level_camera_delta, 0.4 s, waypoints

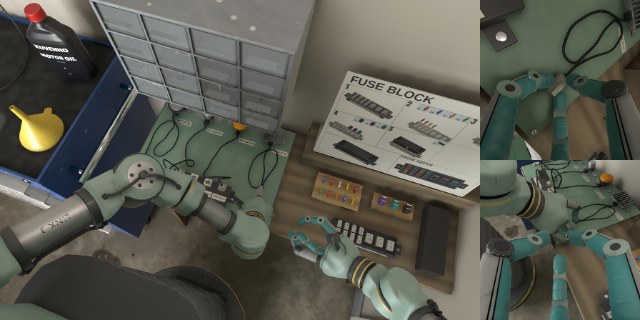R 137 770 140, -64 50 58, 77 43 48, 29, tips 0 -22 146, 20 11 147, -20 11 147. L 49 914 261, 14 79 60, 18 -61 77, 18, tips 0 17 146, 15 -8 146, -15 -9 146. Base. Camera 1721, -1 92 39, 100 1 0

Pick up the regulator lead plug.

R500500500500500500499t500501500i500500500m500500499 L499505501500500500483t500491496i489506494m510506495 B500500500
